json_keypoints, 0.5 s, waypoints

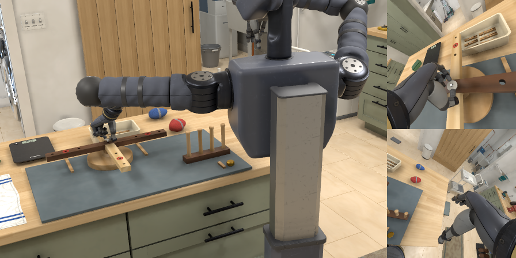R 466 -45 1353, 0 0 -100, 100 0 0, 96, tips 15 -12 123, 21 106 124, 4 106 125, -13 107 122, -28 104 102. L 528 529 999, 1 0 -100, -78 -63 0, 13, tips 17 -27 106, 18 -66 109, 6 -44 64, -10 -41 58, -22 -41 53. Base. Camera -1292 456 1771, 91 -13 -38, -16 -99 -5
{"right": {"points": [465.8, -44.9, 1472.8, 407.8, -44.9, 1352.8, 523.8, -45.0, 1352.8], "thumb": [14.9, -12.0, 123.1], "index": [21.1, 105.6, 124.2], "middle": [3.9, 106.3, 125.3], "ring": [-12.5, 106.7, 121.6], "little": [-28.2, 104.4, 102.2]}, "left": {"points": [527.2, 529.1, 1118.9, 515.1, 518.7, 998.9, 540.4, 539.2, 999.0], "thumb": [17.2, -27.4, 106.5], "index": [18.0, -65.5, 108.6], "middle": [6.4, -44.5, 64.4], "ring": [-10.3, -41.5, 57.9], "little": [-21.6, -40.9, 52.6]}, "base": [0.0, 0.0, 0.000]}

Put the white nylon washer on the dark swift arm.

{"right": {"points": [466.1, -45.1, 1472.7, 408.1, -45.1, 1352.7, 524.1, -45.1, 1352.7]}, "left": {"points": [526.8, 528.7, 1111.3, 515.4, 518.7, 991.3, 539.4, 538.2, 991.4], "thumb": [17.2, -27.8, 106.1], "index": [17.9, -65.4, 108.0], "middle": [6.4, -44.1, 64.6], "ring": [-10.5, -41.7, 57.7], "little": [-21.1, -40.4, 53.2]}}
